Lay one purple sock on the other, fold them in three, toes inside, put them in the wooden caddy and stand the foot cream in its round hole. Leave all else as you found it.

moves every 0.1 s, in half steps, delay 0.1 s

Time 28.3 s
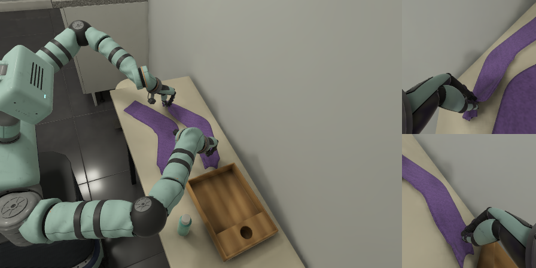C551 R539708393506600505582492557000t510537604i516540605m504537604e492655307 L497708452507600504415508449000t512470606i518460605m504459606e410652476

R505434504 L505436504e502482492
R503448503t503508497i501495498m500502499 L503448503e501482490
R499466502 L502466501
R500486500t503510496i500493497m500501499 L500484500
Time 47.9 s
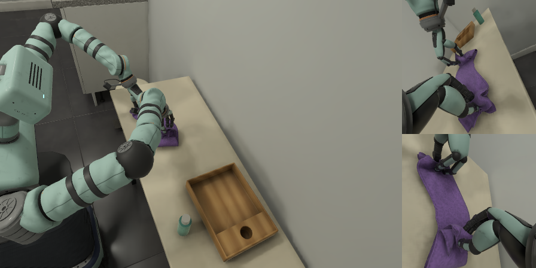C551 R499709417514596475538518590024t513521604i518557606m504558605e483643335 L468716445504600498414505551002t512474605i518459605m503458605e381656488

R516506467531500515500t500499500
R511508474531500517500i500499500
R506512485529500516500
R498510499525500513500
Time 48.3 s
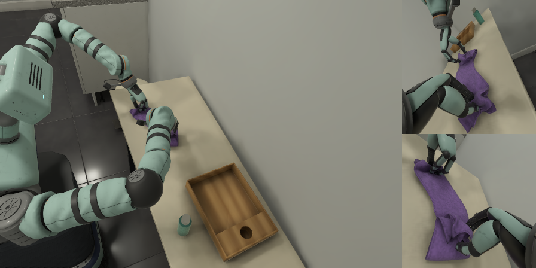C551 R502711412502600496537503593033t513517604i518562606m503562605e490649320 L468716445504600498414505551002t512474605i518459605m503458605e381656488

R490506514520500510500
R484500529514500508500 Li498515493
R478498540507500504500
R475494545504500501500 Lt503475491
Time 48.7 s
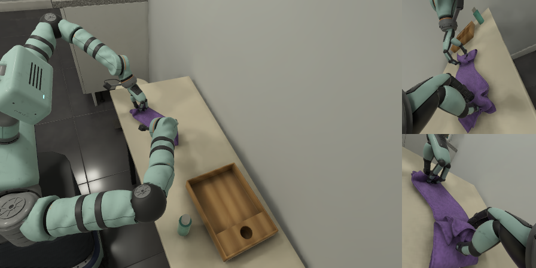C551 R500713415494599511537492592032t513517604i518562605m503562605e492655316 L468716445504600498414505551002t512474605i518459605m503458605e381656488

R475494545
R475494545 Lm501509496
R475492545 Lt503474490i497515493
R479482538
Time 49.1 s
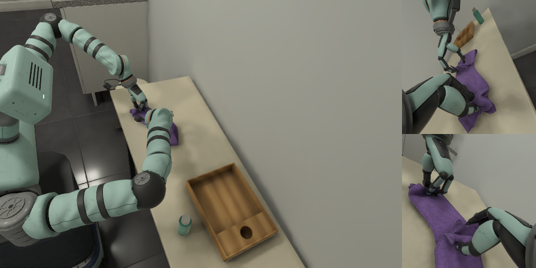C551 R494712425493599513537491592032t513517604i518562605m503562605e491656325 L468716445504600498414505551002t512474605i518460605m504458606e381656488

R485470525498502499500
R494460500498506499500
R505458474498510499500
R518464445496516499500
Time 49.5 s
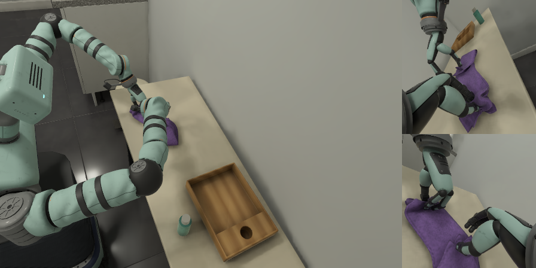C551 R491707431493599511539492592032t513517604i518562605m503562605e488652330 L468716445504600498414505551002t512474605i519460605m506458606e381656488

R526474422494522498500
R532480409494526498500
R533482405494528498500e494470432
R533484403492528500500
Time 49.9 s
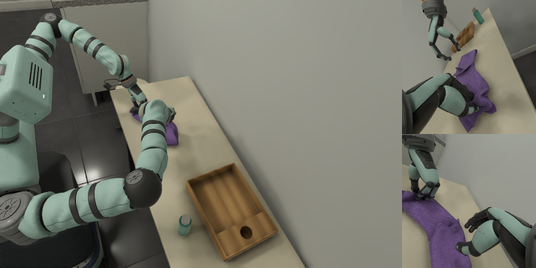C551 R497701416496599510553494584032t513517604i518562605m503562605e489646318 L468716445504600498414505551002t512474605i519460605m506458606e381656488

R533482403492528500500
R533482403492528500500
R533484405490528499500
R532484409492526500500
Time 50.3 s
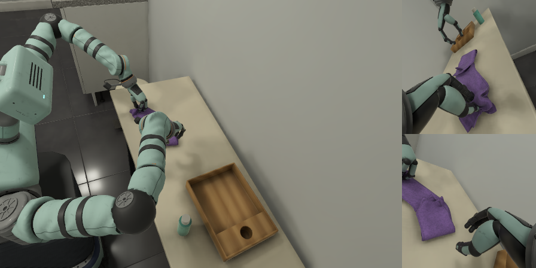C551 R505697395499600506570497572032t513517604i518562605m503562605e486640302 L468716445504600498414505551002t512474605i519460605m506458606e381656488

R530484415492524500500
R522488436494520500500
R514492458496514499500
R506496479496506499500
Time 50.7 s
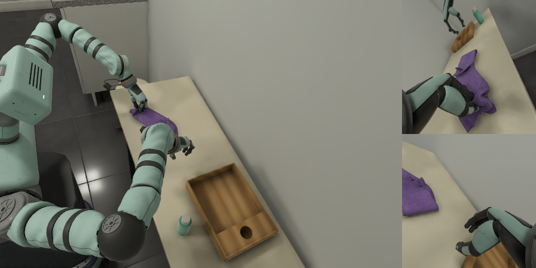C551 R512695378499600501581500558032t513517604i518562605m503562605e483638290 L468716445504600498414505551002t512474605i519460605m506458606e381656488

hold
hold
hold
hold
L499496498502500501500
